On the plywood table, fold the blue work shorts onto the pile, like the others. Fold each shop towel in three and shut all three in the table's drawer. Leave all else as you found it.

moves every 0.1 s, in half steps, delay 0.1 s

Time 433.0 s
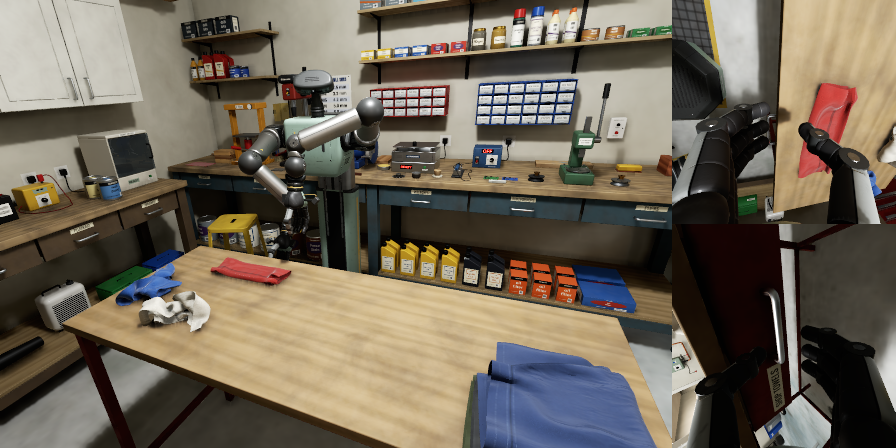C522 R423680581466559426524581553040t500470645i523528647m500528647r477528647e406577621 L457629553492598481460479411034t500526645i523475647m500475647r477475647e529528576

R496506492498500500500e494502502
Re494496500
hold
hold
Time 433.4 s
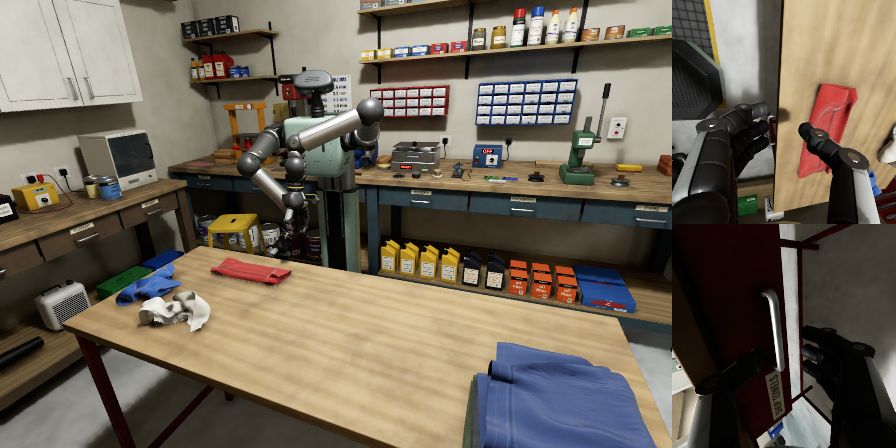C522 R422683578466557426524582552040t500470645i523528647m500528647r477528647e404579622 L457629553492598481460479411034t500526645i523475647m500475647r477475647e529529576

hold
hold
Rt500504500i500496500m500497500r500496500
R498500500t500505500i500495500m500495500r500494500e492500502
R494500498t500505500i500495500e484502504
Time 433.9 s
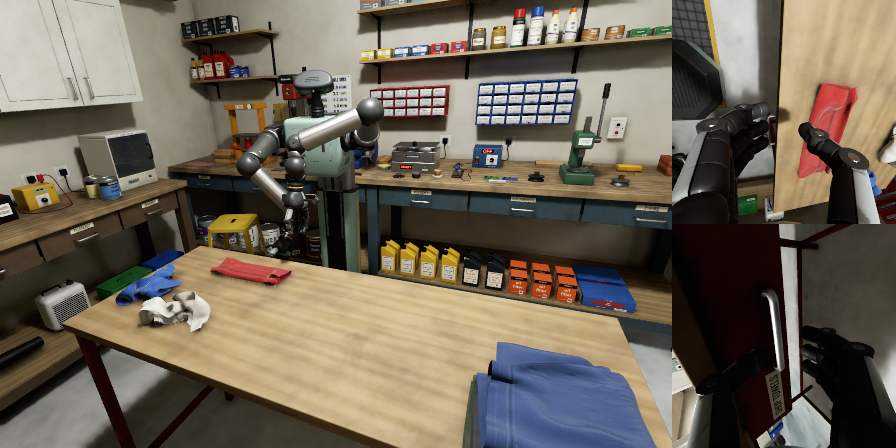C522 R422683578466558426524582552037t500472645i523526647m500527647r477526647e404579622 L457629553492598481460479411034t500526645i523475647m500475647r477475647e529529576

R492500496t500505500i500495500m500495500r500494500e486498502
R492500494t500502500i500499500m500499500r500499500e488496502
R492500494t500504499i500498499m500498499r500498499e492492500
R492502494t500502500i500498500m500498500r500499500e498492500
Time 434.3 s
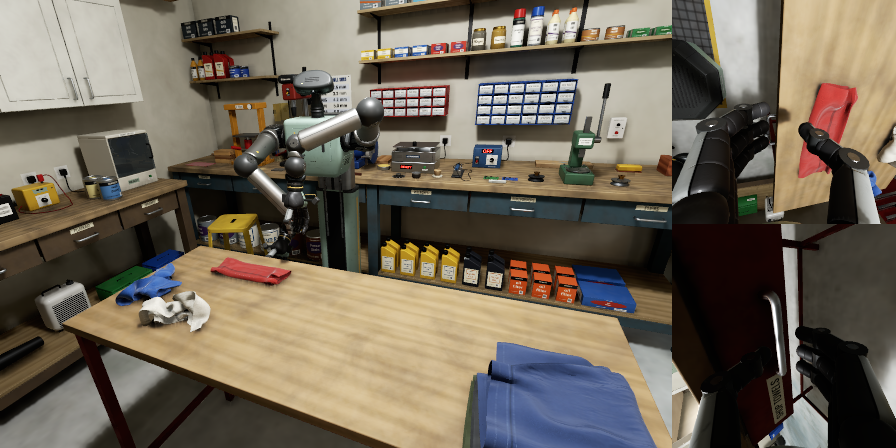C522 R421683576466558426524582552028t500476645i523522647m500522646r477521647e401580623 L457629553492598481460479411034t500526645i523475647m500475647r477475647e529529576

R492500494i500499500m500499500r500498500e498492500
R494500494t500505499i500497500m500498500r500497500e496494500
R494502494t500501500i500499500m500499500r500499500e494496500
R494504494r500501500e494498500
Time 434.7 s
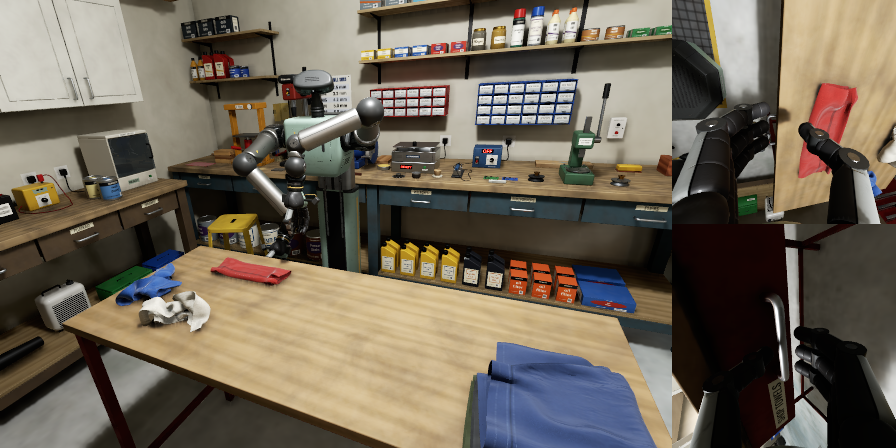C522 R419684575466557426524582552023t500480644i523520646m500521646r477519647e400579623 L457629553492598481460479411034t500526645i523475647m500475647r477475647e529528576

R496504494r500501500e496498500
R496504494e498498500
R496506494
R496506494e500500500
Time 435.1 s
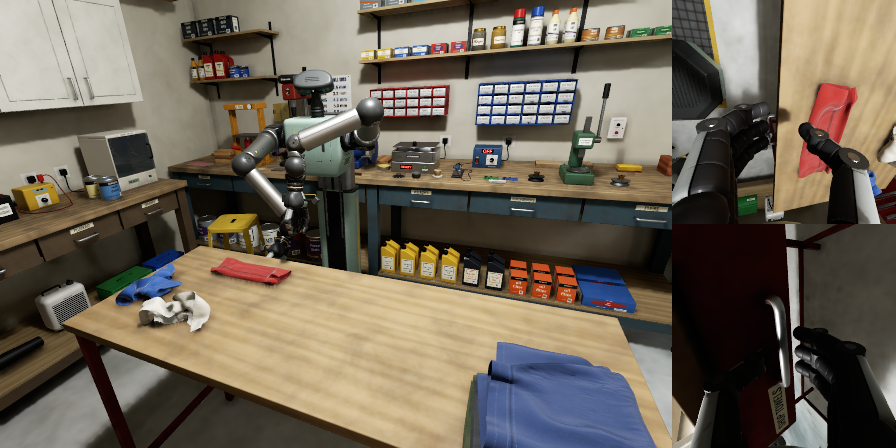C522 R418685573466558426524582552023t500479645i523519646m500520646r477519647e399579623 L457629553492598481460479411034t500526645i523475647m500475647r477475647e529528576

R498504494e498502502
R498504494e496504502
R496504494e498500500
R496504494e496502502
